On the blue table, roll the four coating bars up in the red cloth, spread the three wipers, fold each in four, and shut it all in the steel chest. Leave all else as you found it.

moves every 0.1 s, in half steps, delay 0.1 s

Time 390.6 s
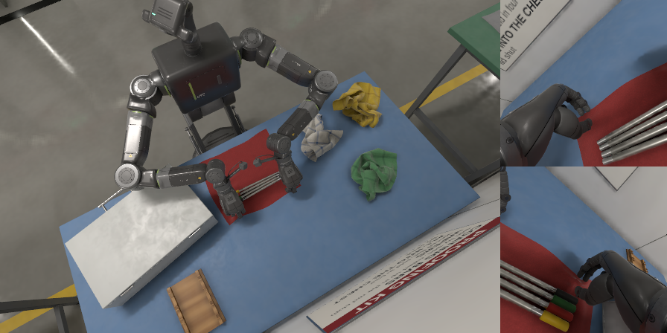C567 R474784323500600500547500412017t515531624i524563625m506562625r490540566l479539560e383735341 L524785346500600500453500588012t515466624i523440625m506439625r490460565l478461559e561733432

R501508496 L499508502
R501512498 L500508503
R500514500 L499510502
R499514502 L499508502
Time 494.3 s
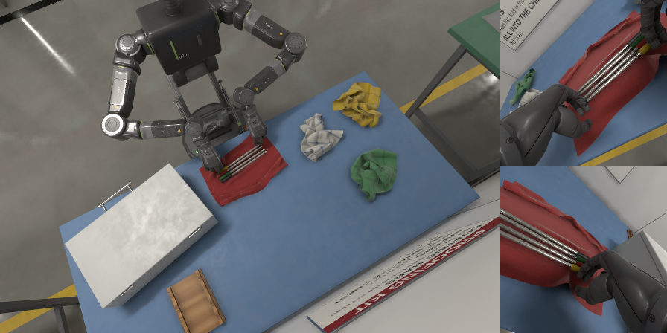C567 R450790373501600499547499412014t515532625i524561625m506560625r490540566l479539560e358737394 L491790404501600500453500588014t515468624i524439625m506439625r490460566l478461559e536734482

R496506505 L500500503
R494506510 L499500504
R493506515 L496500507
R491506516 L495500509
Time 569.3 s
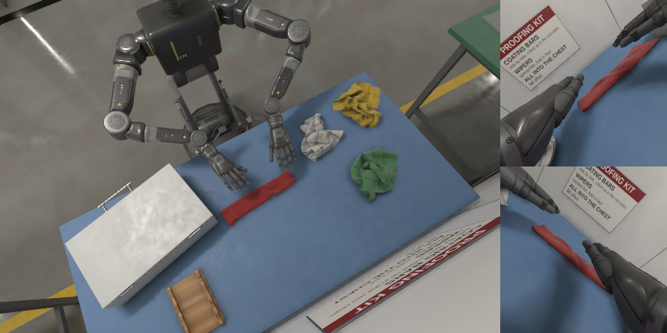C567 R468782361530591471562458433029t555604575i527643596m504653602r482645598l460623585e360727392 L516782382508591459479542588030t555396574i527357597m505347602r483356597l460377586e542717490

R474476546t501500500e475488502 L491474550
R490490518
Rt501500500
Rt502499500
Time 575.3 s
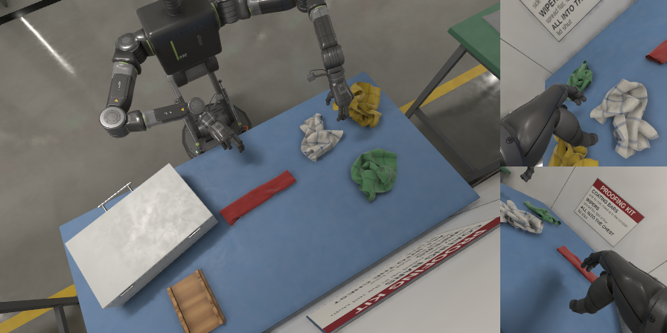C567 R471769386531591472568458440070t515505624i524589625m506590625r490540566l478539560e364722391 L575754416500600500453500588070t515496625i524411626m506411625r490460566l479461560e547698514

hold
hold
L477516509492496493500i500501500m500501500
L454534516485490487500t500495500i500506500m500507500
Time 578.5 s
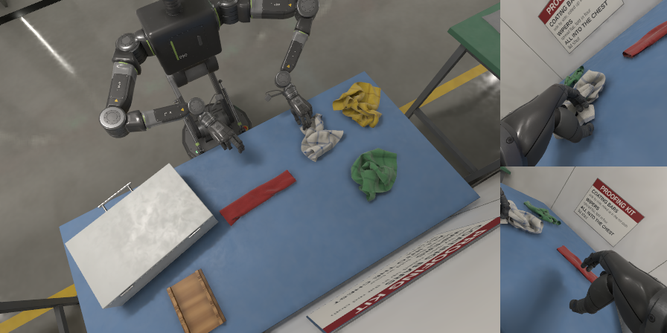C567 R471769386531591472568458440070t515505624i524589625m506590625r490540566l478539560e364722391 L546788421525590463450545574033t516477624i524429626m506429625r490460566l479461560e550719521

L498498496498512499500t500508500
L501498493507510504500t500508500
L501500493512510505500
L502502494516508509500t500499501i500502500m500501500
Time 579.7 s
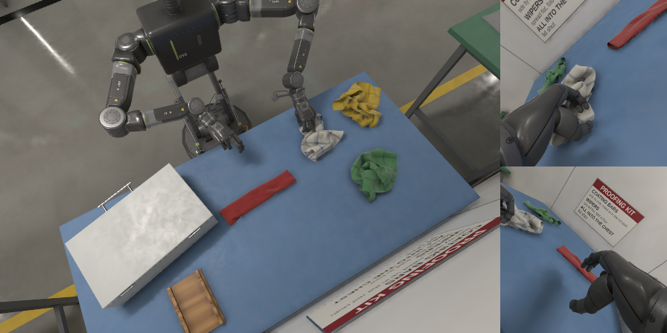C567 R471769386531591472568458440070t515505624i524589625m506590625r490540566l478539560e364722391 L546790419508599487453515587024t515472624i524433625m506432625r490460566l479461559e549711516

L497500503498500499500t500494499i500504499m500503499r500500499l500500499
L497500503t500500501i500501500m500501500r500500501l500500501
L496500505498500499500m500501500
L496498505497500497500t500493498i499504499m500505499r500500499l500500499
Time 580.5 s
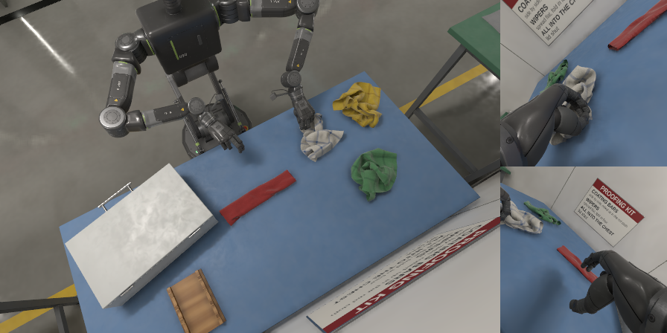C567 R471769386531591472567458440070t515505624i524589625m506590625r490540566l478539560e364722391 L545790420511597481454523586000t516451618i523444623m506445622r490460563l479461556e549714519

L495498506484500491500t502486493i498511496m500509497r500500497l500500498
L496498507485500493500t502486493m500509497r500500497l500500498
Lt502485492i499513495m500509496l500500498
Lt502483491i499513495m499510495r500499497l500499498
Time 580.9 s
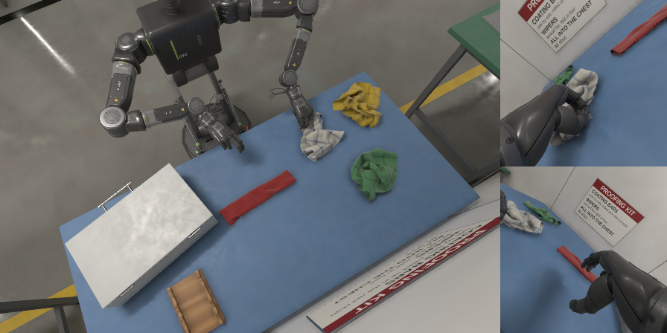C567 R471769386531591472568458440070t515505624i524589625m506590625r490540566l478539560e364722391 L545790421516595472455532583000t517451619i523444623m506446622r491460559l479460554e550718523

Li498513495l500499498
Lt502482491i497513495
Lm500508496r499499499l500499499
L497498500i497515494m501504499l500499499
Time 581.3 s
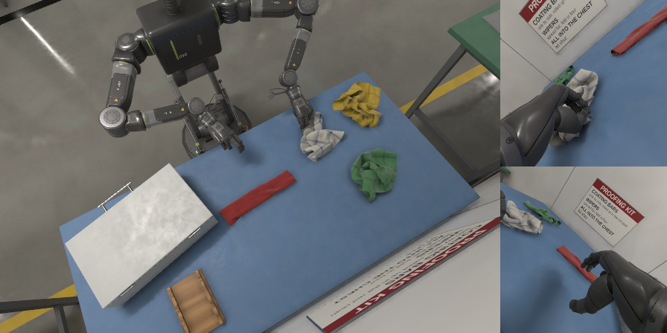C567 R471769386531591472567458439070t515505624i524589625m506590625r490540566l478539560e364722391 L545790421516595472455532583000t516447618i523444624m505453619r490459557l479459552e550718522

Lm501504499r499499499
L497492500t503484491i497516493m500505498r500499499
L499480502i498517493r500498499
L499470502
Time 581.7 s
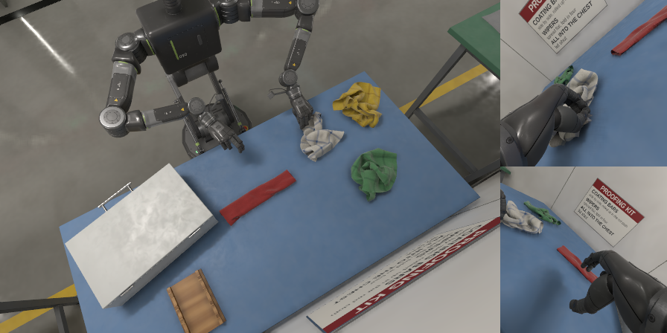C567 R471769386531591472568458440070t515505624i524589625m506590625r490540566l478539560e364722391 L545789421516595472455532584000t516447618i523443625m505456618r490458556l478458551e550717523

L497468500t503484491
L497468500t503484491
L497470500t499510506i499503501m502493507r500503510l501503509
L497474500
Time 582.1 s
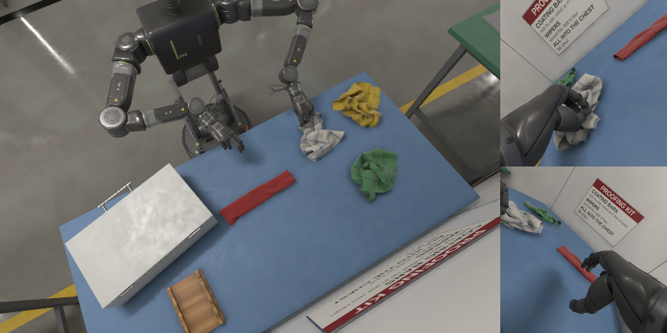C567 R471769386531591472567458440070t515505624i524589625m506590625r490540566l478539560e364722391 L545783421516595472455532583000t517447619i525444625m505456619r490458558l479460553e550715525

Li498505500
Lt499495498i497510496m500500501r500500501l500500501
Lt498500500i498507497m500498501r500500497l501500497
Lt498502501i498505498m500497502
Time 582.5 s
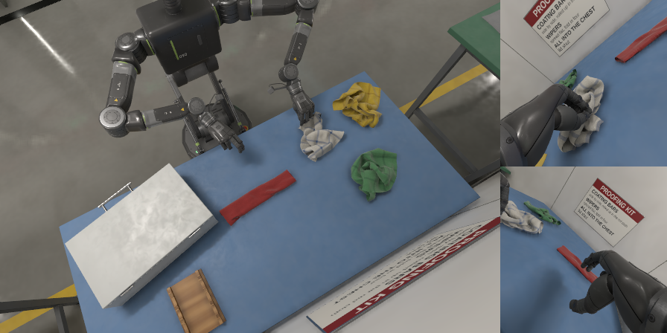C567 R471769386531591472567458440070t515505624i524589625m506590625r490540566l478539560e364722391 L545781421516595472455532583000t517450622i525445626m506454623r490460564l479461558e550714525

Lt498504501i499504499m500496502r500500497
L499496502l500500498
L501492498502494501500t498508501i499501499m500492502r500499500l500499500
L507488495503490503500t498516502i500494500m500485503r500500502l500500502
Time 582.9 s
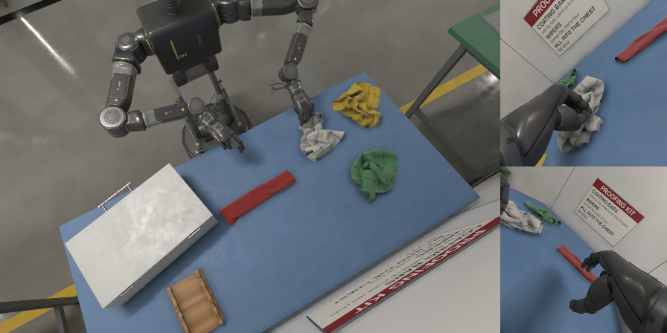C567 R471769386531591472568458440070t515505624i524589625m506590625r490540566l478539560e364722391 L546781421516595472454532583000t517451622i525445626m505454622r490460562l479461556e550714525

L509486492505488504500t498520502i501491500m500482503r500499503l500500503
L510486495506488502500i500491500m500486502r500500502
L510486495506488502500r500500502l500500502
L510486495505488504500i499498499
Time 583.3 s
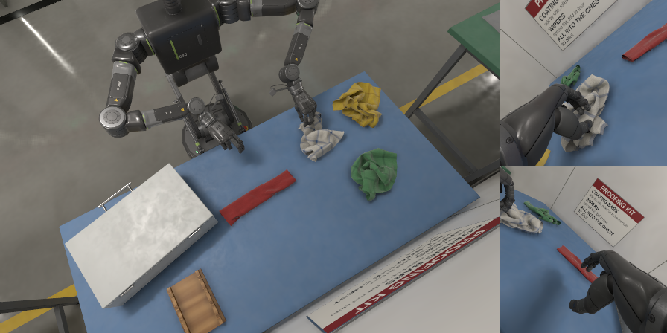C567 R471769386531591472567458439070t515505624i524589625m506590625r490540566l478539560e364722391 L548779419515596477446528580020t515470624i525435626m505436626r490459565l479461559e550713522

L510486495505488504500
L510488495506488502500t500503501i499498500m501498500
L511492494504488501500t500508501i499492500m501492500
L512494492503488503500t500512501i499488500m501488500
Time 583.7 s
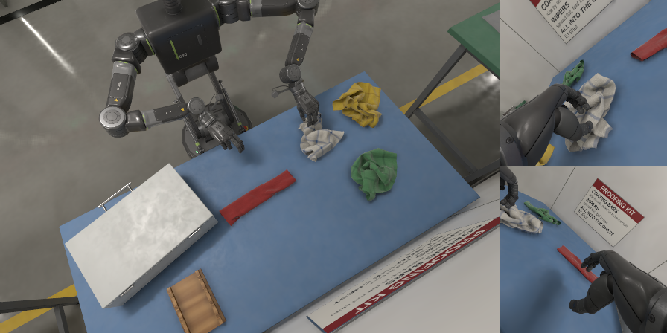C567 R471769386531591472567458440070t515505624i524589625m506590625r490540566l478539560e364722391 L551777418515597482439524576027t515474624i524432626m506432626r490459566l479461560e549711518

L512496492505488504500i500491500
L511496494505488504500t500505500
L511498494505488504500
L511498494505488504500
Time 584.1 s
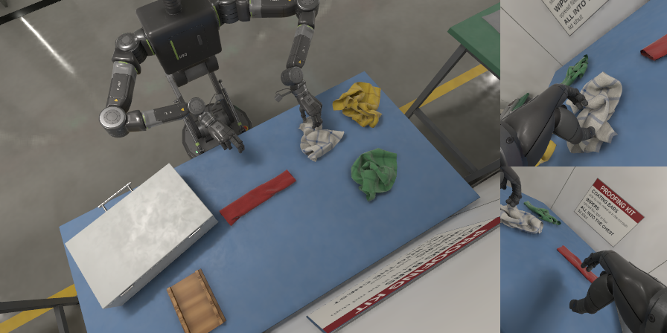C567 R471769386531591472567458440070t515505624i524589625m506590625r490540566l478539560e364722391 L553777417513598486432519571045t515483625i524423626m507423626r490459566l479461560e549710515

L512496492503488503500
L512496492503488503500
L511498494505488504500
L511500494505490504500e496492478
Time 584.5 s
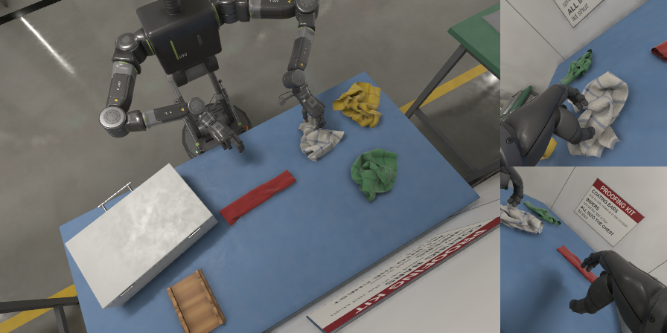C567 R471769386531591472567458440070t515505624i524589625m506590625r490540566l478539560e364722391 L556777415511599490426515565045t515483625i524423626m507423626r490459566l479461560e548710511

L505508497
L500518500500498500500
L497528503
L499528502
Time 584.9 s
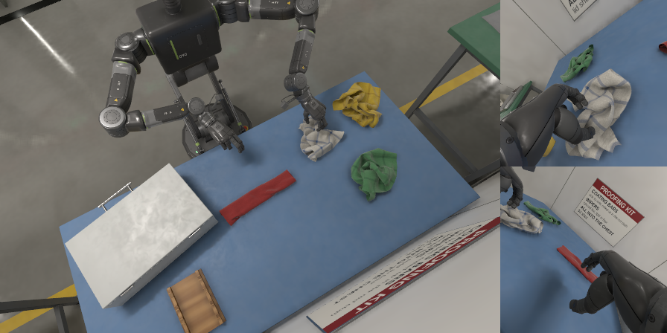C567 R471769386531591472567458440070t515505624i524589625m506590625r490540566l478539560e364722391 L557781415511599491424514564045t515483625i524423626m507423626r490459566l479461560e548711509

L499528502
L497524500
L497512500
L497502500
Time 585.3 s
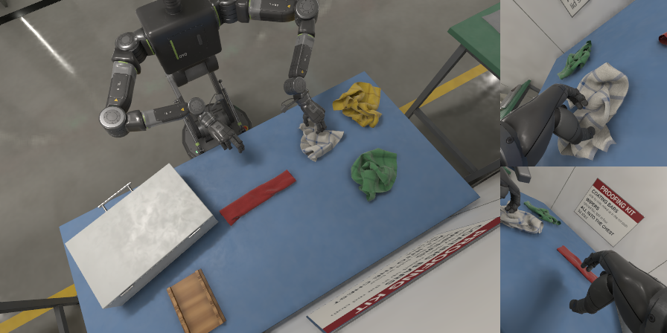C567 R471769386531591472567458440070t515505624i524589625m506590625r490540566l478539560e364722391 L557786415511599491424514564045t515483625i524423626m507423626r490459566l479461560e548713508

hold
Lt500497500i500501500m500501500
Lt500498500i500502500m500502500
Lt500496500i500504500m500504500
Lt501493499m500503499
Lt501484497i499507499m499507498r500500498l500500498
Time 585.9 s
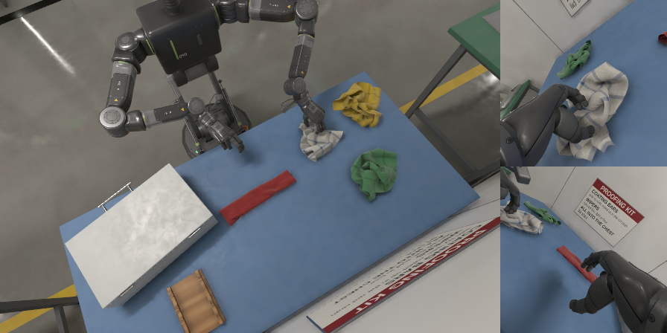C567 R471769386531591472567458440070t515505624i524589625m506590625r490540566l478539560e364722391 L557786415511599491424514564037t515479625i524427626m507426625r490459566l479461560e548713508

Lt501480495i499509498m499509497r500500497l501500497
Lt501484496i499508498m500508498
Lt501492498i500505499m500505499r500500497l501499497
Lt500498500i500503500m500503500r500500497
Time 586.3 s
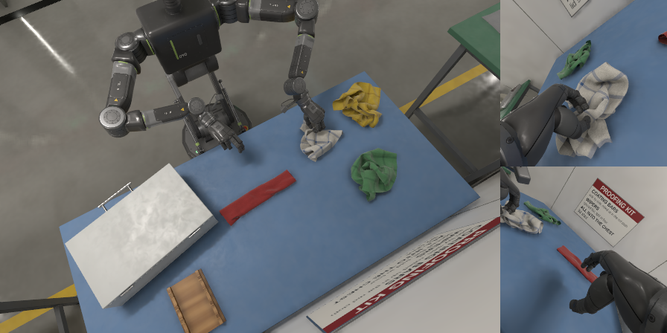C567 R471769386531591472567458440070t515505624i524589625m506590625r490540566l478539560e364722391 L557786415511599491424514564009t516459620i523436624m506435623r490459562l479461556e548713508

Ll500500498
Lt500498500i500503500m500503500r500500497l500500498
Lt500496500i500504500m500503500l500500498
Lt500493498i500505499m500505499r500499497l500499498
Lt501489496i499507498m500507498l500499498
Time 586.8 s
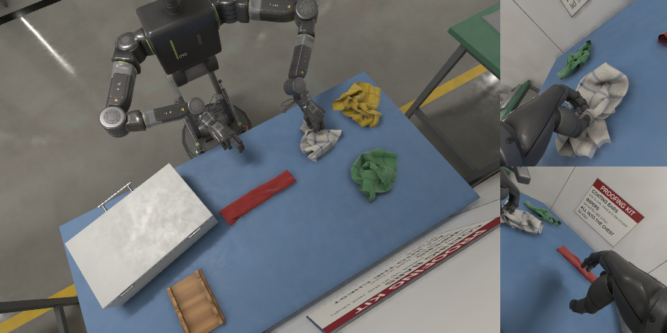C567 R471769386531591472567458440070t515505624i524589625m506590625r490540566l478539560e364722391 L557786415511599491424514564003t516458621i523440624m506439623r490459559l479460553e548713508

Lt501488495i499508498m500507498
Lt501488495m500507498r499499499l500499499
Lt502486494i499509497m500508497
Lt502484493i499510497m499509497r499499499l500499499
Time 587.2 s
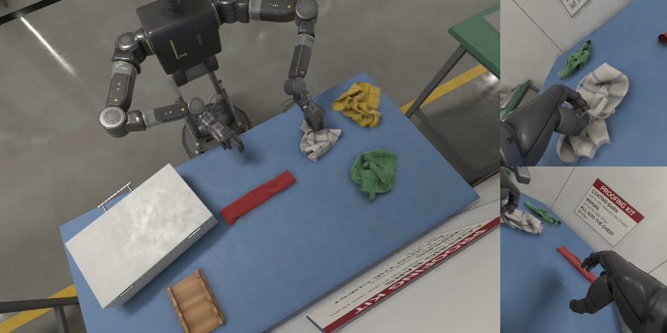C567 R471769386531591472567458440070t515505624i524589625m506590625r490540566l478539560e364722391 L557786415511599491424514564000t516456621i523441624m506441623r490458557l478459551e548713508

Lt502483492m499510496r500499499
Li498511496
Lt502482492i498511496m500510496
hold
L499496502
L499486502t502481491i499512496m499511495
L497476500
L497468500
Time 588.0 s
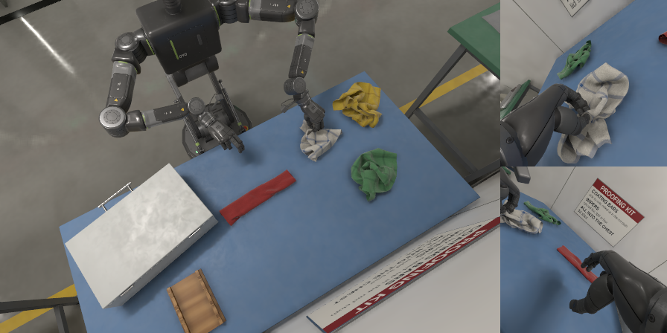C567 R471769386531591472567458440070t515505624i524589625m506590625r490540566l478539560e364722391 L557785415511599491424514563000t517456622i524442625m507442624r490457556l478458551e548712508

L497468500t502480491i497512495e500484503
L499470502m499512495e500482506
L499470502
L499470502i499513495
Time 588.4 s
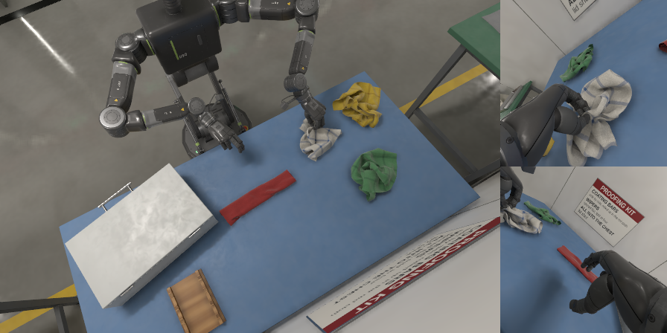C567 R471769386531591472568458440070t515505624i524589625m506590625r490540566l478539560e364722391 L557779415511599491424514564000t517456622i523442625m506443625r490457556l478458551e548709509

L497472500t502479490i499513495m499511494
L497482500
hold
hold
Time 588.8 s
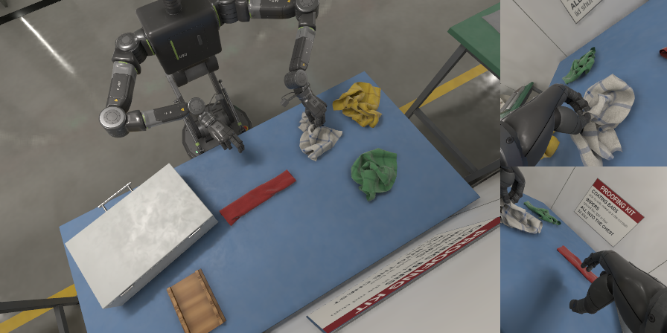C567 R471769386531591472567458440070t515505624i524589625m506590625r490540566l478539560e364722391 L557775415511599491424514564000t518455622i524442625m505446623r490457556l478458551e548708510

hold
hold
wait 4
R492494501511502494500t500504500i500495500m500496500 L494464500495504496500
R486490498520506489500t500505500m500495500 L492430501491510489500
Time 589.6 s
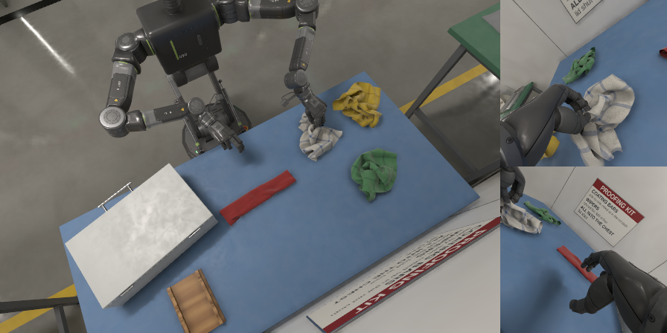C567 R471769386532591472567458439070t515505624i524589625m506589625r490540566l478539560e363722391 L557775415511599491424514564000t518455622i524442625m505446623r490457556l478458551e548708511

R480488496524508484500t500503500i500498500m500499500 L489410501488512487500e504478532
R480488499526508483500t500511499i500495500m500495499r500500498l501500498 L487414500488512487500e501478530
R481490497527506484500t500502500i500498500m500498500r500500501l501500500 L489416498488512490500e499478523
R483490496526506485500t500499500i500500501m500499500r500500501 L489418498488512490500e499480526
